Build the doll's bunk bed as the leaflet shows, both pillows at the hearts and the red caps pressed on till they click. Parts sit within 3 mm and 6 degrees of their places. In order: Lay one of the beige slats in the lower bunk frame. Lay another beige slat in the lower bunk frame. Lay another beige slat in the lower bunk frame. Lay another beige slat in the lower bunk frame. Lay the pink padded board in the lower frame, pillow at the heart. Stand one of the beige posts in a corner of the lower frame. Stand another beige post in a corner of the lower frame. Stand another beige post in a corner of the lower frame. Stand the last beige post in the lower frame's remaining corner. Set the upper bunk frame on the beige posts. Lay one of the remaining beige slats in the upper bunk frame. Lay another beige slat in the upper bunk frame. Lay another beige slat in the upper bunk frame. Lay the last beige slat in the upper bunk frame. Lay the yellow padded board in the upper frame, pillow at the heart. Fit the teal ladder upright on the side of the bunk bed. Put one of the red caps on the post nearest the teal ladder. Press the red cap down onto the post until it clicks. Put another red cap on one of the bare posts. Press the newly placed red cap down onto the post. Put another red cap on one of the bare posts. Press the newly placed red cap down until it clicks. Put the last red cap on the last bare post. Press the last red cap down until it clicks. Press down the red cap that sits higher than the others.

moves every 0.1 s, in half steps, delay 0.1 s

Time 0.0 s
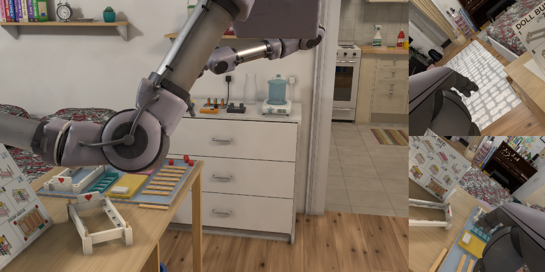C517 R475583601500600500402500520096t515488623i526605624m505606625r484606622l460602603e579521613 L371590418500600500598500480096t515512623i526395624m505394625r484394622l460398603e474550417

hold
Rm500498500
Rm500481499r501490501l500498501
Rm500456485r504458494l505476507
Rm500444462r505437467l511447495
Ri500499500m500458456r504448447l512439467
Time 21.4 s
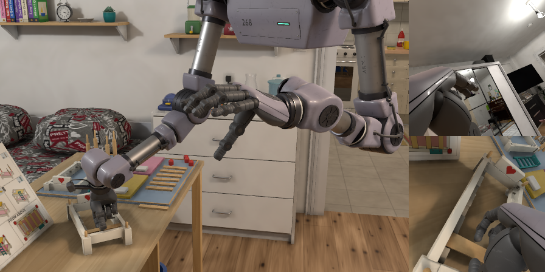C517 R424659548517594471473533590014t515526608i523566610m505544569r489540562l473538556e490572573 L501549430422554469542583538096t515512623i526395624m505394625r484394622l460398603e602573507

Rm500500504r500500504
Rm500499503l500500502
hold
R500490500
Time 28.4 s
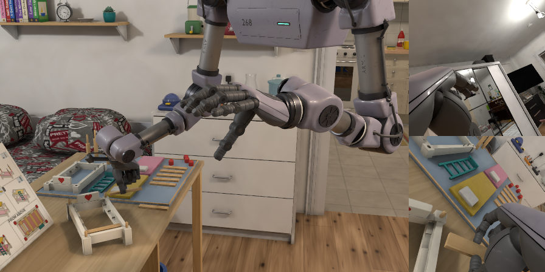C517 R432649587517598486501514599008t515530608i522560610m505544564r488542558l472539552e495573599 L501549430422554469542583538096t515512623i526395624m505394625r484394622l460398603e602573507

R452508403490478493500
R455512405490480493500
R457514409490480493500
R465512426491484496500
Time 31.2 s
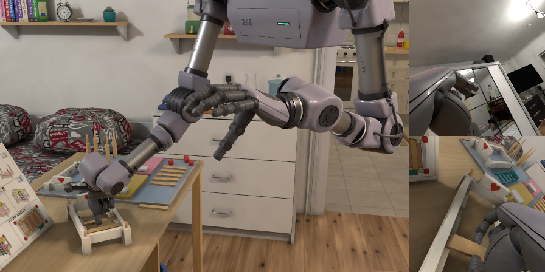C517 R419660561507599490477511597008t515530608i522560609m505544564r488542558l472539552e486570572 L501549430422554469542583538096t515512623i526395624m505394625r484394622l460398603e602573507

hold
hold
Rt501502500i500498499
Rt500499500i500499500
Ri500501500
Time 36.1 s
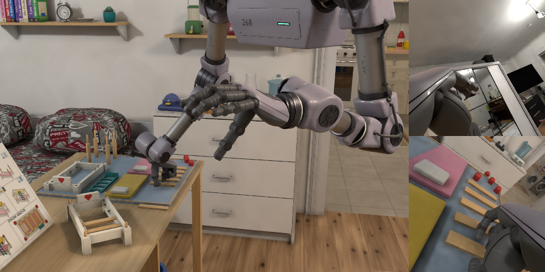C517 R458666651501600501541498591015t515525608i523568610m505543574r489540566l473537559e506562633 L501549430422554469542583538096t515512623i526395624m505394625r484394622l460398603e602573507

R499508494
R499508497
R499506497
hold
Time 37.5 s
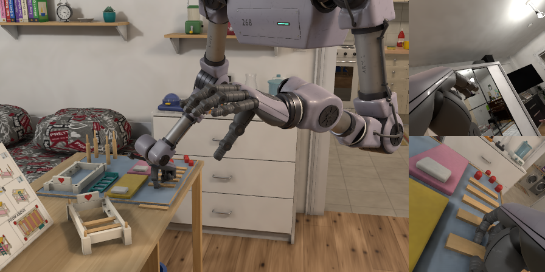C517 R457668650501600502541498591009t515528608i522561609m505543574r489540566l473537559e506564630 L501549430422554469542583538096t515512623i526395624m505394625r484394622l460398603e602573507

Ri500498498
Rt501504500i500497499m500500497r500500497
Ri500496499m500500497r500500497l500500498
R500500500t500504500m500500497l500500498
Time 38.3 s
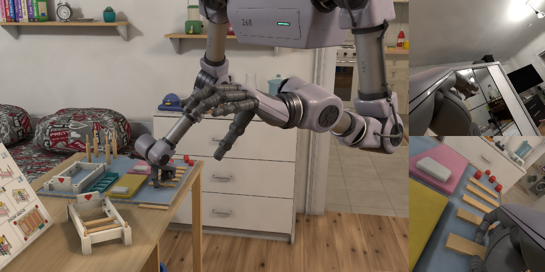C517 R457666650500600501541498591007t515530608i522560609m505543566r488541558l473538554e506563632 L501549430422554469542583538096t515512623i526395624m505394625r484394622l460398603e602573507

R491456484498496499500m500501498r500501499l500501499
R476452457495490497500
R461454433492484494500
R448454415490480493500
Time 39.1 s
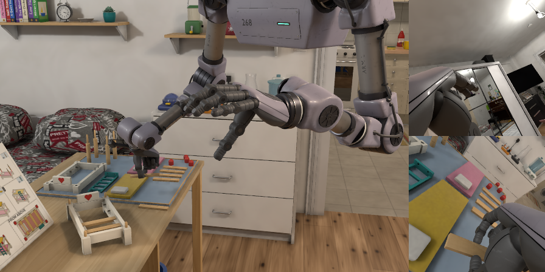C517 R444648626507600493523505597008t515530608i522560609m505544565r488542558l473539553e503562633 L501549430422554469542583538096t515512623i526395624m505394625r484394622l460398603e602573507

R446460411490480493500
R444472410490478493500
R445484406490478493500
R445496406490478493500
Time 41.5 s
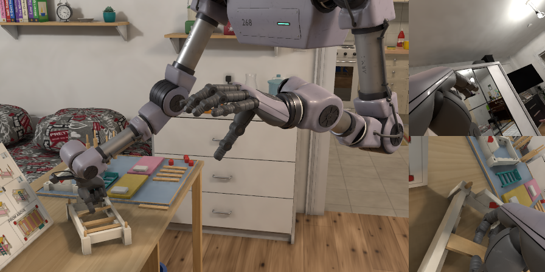C517 R412657571525595481484524596008t515530608i522560609m505544565r488542558l473539553e474567578 L501549430422554469542583538096t515512623i526395624m505394625r484394622l460398603e602573507

R505510503491500518500
R505508503489500519500
R502506504494500513500
R501504506498500506500
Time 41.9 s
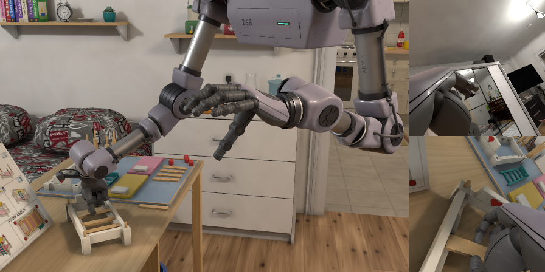C517 R412659571515596475481527594008t515530608i522560609m505544565r488542558l473539553e480570583 L501549430422554469542583538096t515512623i526395624m505394625r484394622l460398603e602573507

R498502503508500506500
R499502502516500508500
R502504497518500509500
R501504496518500509500
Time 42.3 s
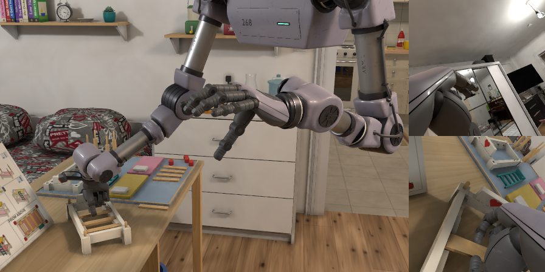C517 R412660572509598483479518596008t515529608i522560609m505544565r488542558l473539553e482570581 L501549430422554469542583538096t515512623i526395624m505394625r484394622l460398603e602573507

R501502498513500506500
hold
hold
hold
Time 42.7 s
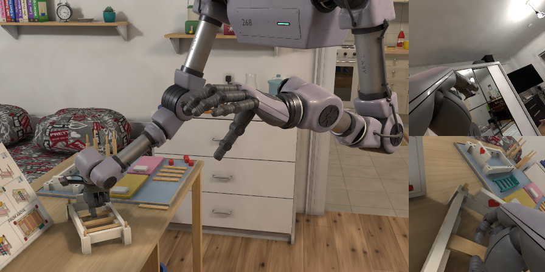C517 R412660572507599489479512597008t515530608i522560609m505544565r488542558l473539553e482570579 L501549430422554469542583538096t515512623i526395624m505394625r484394622l460398603e602573507

Rt501504498i500497499l500501499
Rt501502499i500498499
Rt500500501i500499500l500499500
Rt500499500i500501500l500499501
Rt500499500
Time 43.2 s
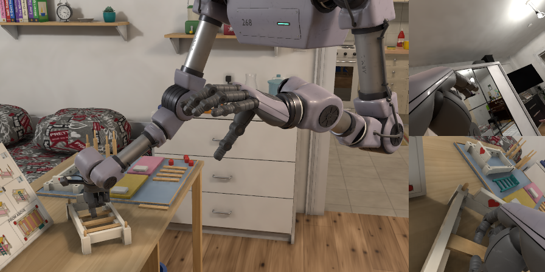C517 R412660572507599489479512597008t515529608i522560610m505544565r488542558l472540552e482570579 L501549430422554469542583538096t515512623i526395624m505394625r484394622l460398603e602573507

Rt500499500i500502500
Rt500499500
Rt500495500i500505500
Rt500496500i500506500m500499505r500499504l500499503
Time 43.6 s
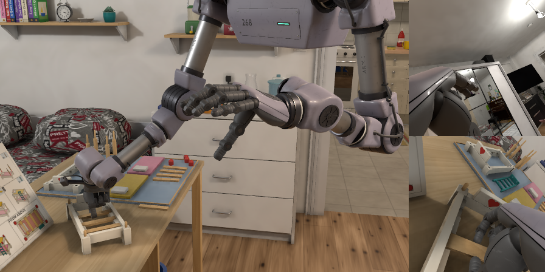C517 R412660572507599489479512597011t515527609i522562610m505544565r488542558l473539553e482570579 L501549430422554469542583538096t515512623i526395624m505394625r484394622l460398603e602573507

Rt501498500m500499507r500499505l500499505
Rt501501500m500499507r500499506
Rm500500505r500499505l500500503
Rl500500502
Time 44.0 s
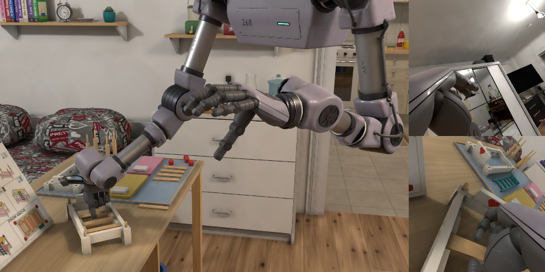C517 R412660572507599489479512597016t515525608i523568610m505543572r489541563l473538558e482570579 L501549430422554469542583538096t515512623i526395624m505394625r484394622l460398603e602573507

hold
Rm500500501r500500501
hold
R500488500
R499468502
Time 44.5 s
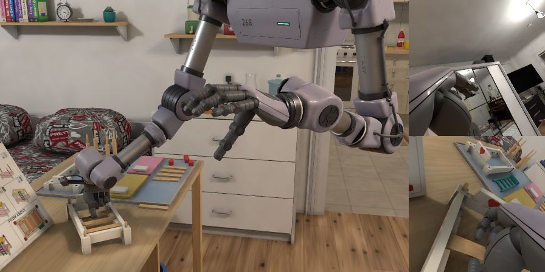C517 R412660572507599489479512597015t516525608i523568610m505543574r489540566l473538559e482570579 L501549430422554469542583538096t515512623i526395624m505394625r484394622l460398603e602573507

R506448516502502501500
R519434537503506499500
R532436557503510499500
R541440573503512499500
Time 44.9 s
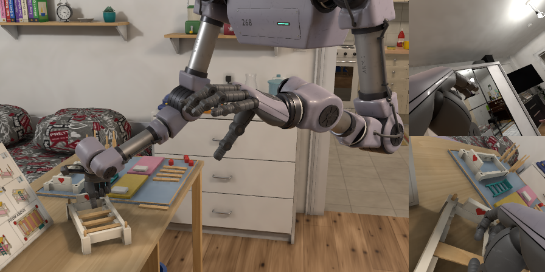C517 R414651575506599490481511597015t516525608i523568610m505543574r489540566l473538559e487572586 L501549430422554469542583538096t515512623i526395624m505394625r484394622l460398603e602573507

R546458583503514499500
R549478588504516501500
R552494595504518501500
R552500595504518501500
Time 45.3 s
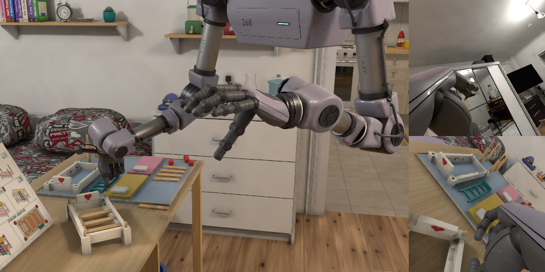C517 R424641594504600492492509599015t516525608i523568610m505543574r489540566l473538559e497571609 L501549430422554469542583538096t515512623i526395624m505394625r484394622l460398603e603573507

R552504595503516499500
R552508592503516499500
R552514592504516501500
R548518590504516501500
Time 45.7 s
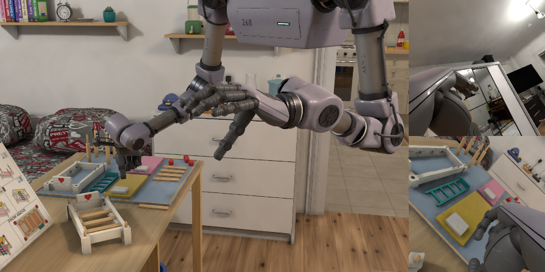C517 R433642612503600493502507600015t516525608i523568610m505543574r489540566l473538559e502567623 L501549430422554469542583538096t515512623i526395624m505394625r484394622l460398603e603573507

R548524587504516501500
R546528583504514501500
R545532580503514499500
R546534583503514499500
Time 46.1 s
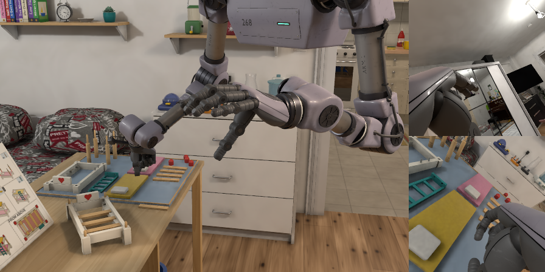C517 R442647630501600496513503599015t516525608i523568610m505543574r489540566l473538559e506561635 L501549430422554469542583538096t515512623i526395624m505394625r484394622l460398603e602573507

R542534581504514501500
R543534579504514501500
R544534578504514501500
R543534579504514501500
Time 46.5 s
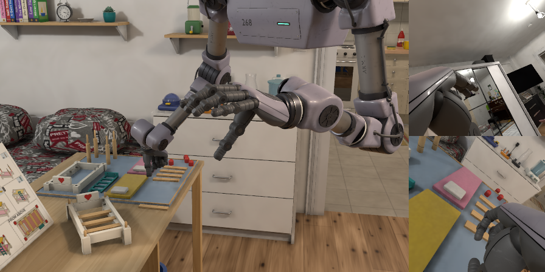C517 R451654647501600499523501597015t516525608i523568610m505543574r489540566l473538559e508557641 L501549430422554469542583538096t515512623i526395624m505394625r484394622l460398603e602573507

R537530568502512501500
R529524553502510501500
R520514535502506501500
R511506517
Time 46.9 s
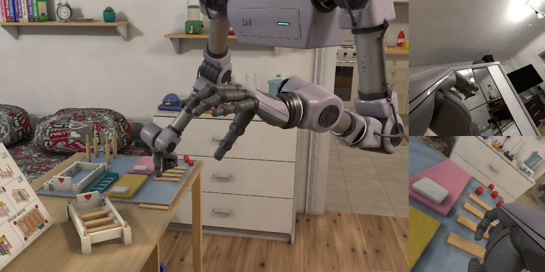C517 R459661662500600501532499595015t516525608i523568610m505543574r489540566l473538559e509555643 L501549430422554469542583538096t515512623i526395624m505394625r484394622l460398603e602573507

hold
hold
hold
R499516497
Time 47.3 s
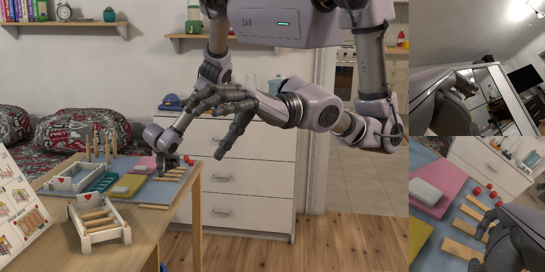C517 R460661663500600501533499595015t516525608i523568610m505543574r489540566l473538559e509555643 L501549430422554469542583538096t515512623i526395624m505394625r484394622l460398603e602573507

R499530497501502498500
R500528493
R498518492
R499508494
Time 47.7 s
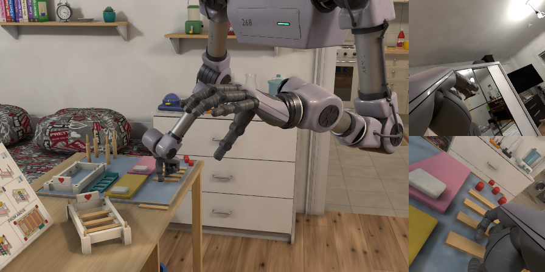C517 R460666662501600501534499594015t516525608i523568610m505543574r489540566l473538559e508558639 L501549430422554469542583538096t515512623i526395624m505394625r484394622l460398603e602573507

R497506493
R499508494
R501508496
R501506496
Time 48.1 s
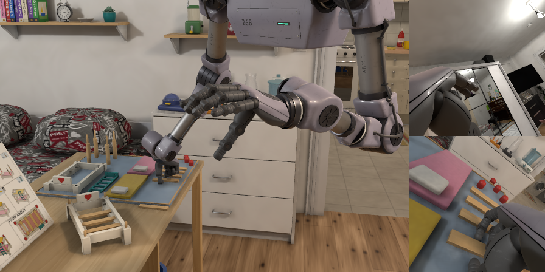C517 R460668661501600501533499594015t516525608i523568610m505543574r489540566l473538559e507560636 L501549430422554469542583538096t515512623i526395624m505394625r484394622l460398603e602573507

hold
hold
Rt500501500i500498500
Rt500504500i500495500
hold
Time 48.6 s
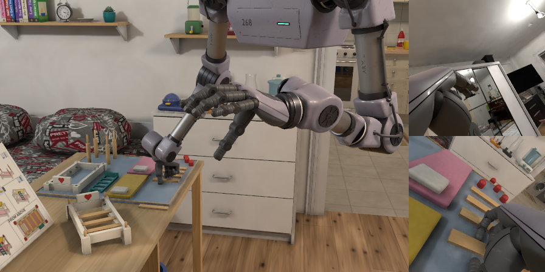C517 R460668661501600501533498594014t516526608i523567609m505543574r489540566l473538559e507560636 L501549430422554469542583538096t515512623i526395624m505394625r484394622l460398603e602573507

Ri500495500
Ri500496501
Ri500496501
Rt500498500i500499500
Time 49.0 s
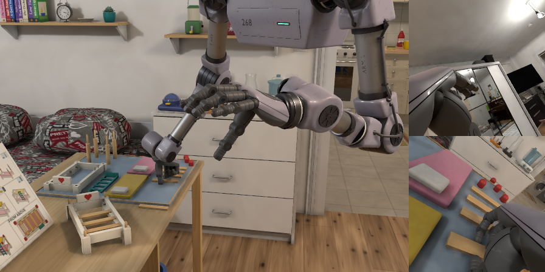C517 R460668661501600501533498594008t516529608i522562609m505543574r489540566l473538559e507560636 L501549430422554469542583538096t515512623i526395624m505394625r484394622l460398603e602573507

Rt500501500i500498499m500500499r500500499l500500499
Rt500503499i500498498m500500497r500500497l500500497
Rt500504499i500496498
Rt500504499i500496499m500500497r500500497
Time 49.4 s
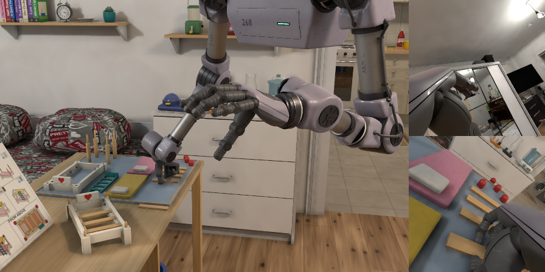C517 R460668661501600501533498594008t516529608i522561609m505543573r489540565l473538558e507560636 L501549430422554469542583538096t515512623i526395624m505394625r484394622l460398603e602573507

Rm500500497r500500497l500500498
Rm500500497l500500498
R502500501m500500497r500500497l500500498
R502492501m500500497r500501497l500501498
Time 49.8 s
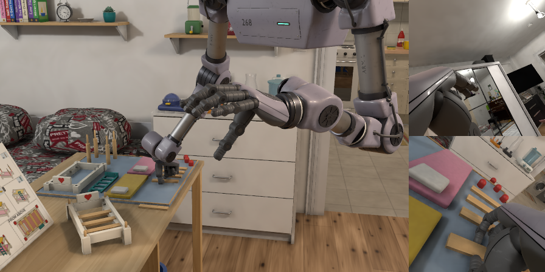C517 R460668661501600501533499594007t515530607i522560609m505543569r489540561l473538555e507561635 L501549430422554469542583538096t515512623i526395624m505394625r484394622l460398603e602573507

R500482500
R496466495500498500500t501504499i500495498m500501498
R492456487500496500500m500501498r500501499l500501499
R477454463498492499500
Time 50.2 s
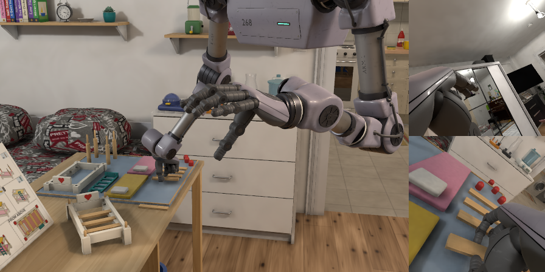C517 R459663660500600501533499594007t515530608i522560609m505544566r488541558l473539553e509557641 L501549430422554469542583538096t515512623i526395624m505394625r484394622l460398603e602573507

R461458436498488496500
R448458415496486495500
R447458414496484495500
R446456416496484495500
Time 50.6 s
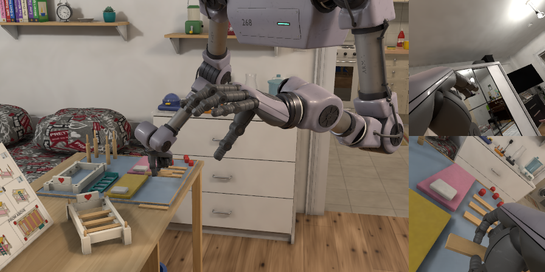C517 R453655649502600500526499597007t515530608i522560609m505544565r488542558l472540552e508557641 L501549430422554469542583538096t515512623i526395624m505394625r484394622l460398603e602573507

R447458414497484493500
R446460411497484493500
R446462411496484495500
R446468411496484495500
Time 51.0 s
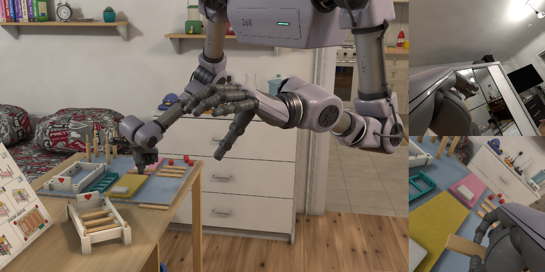C517 R441645629507600498513501599007t515530608i522560609m505544564r488542558l472540552e502562632 L501549430422554469542583538096t515512623i526395624m505394625r484394622l460398603e602573507

R444474407496482495500
R442484406496482495500
R442488406496482495500
R446494408496482495500
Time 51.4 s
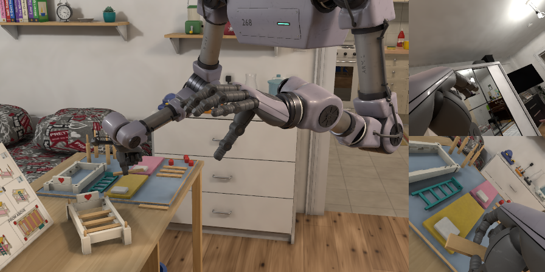C517 R430640610511599497501503600007t515530608i522560609m505544564r488542558l472540552e495569616 L501549430422554469542583538096t515512623i526395624m505394625r484394622l460398603e602573507

R446500408496482495500
R446510408496484495500
R444518410498484496500
R453536423498486496500
